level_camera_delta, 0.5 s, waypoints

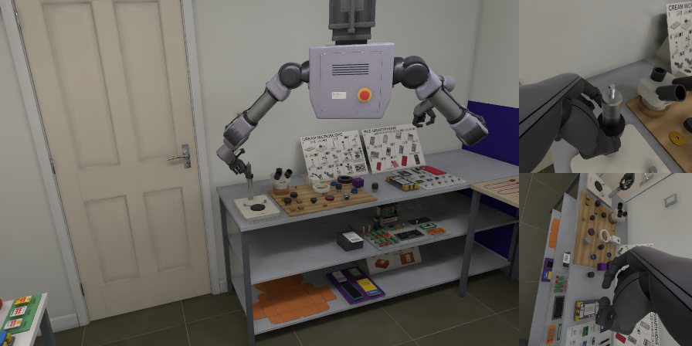R 778 426 1807, 32 91 27, -92 23 33, 4, tips 15 33 108, 22 60 109, 5 44 74, -11 40 66, -27 38 59. L -95 697 1975, 54 84 -1, 9 -7 -99, 24, tips 15 -19 124, 23 -71 126, 5 -44 63, -12 -43 56, -28 -40 51. Base. Camera 1639, -2 33 94, 100 5 0

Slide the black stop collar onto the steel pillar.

R500500500500500500499t500499500i500500500m500500499r500500500l500500499 L500500500500500500509t500508500i501491500m500500502r500501502l500500502 B500500500
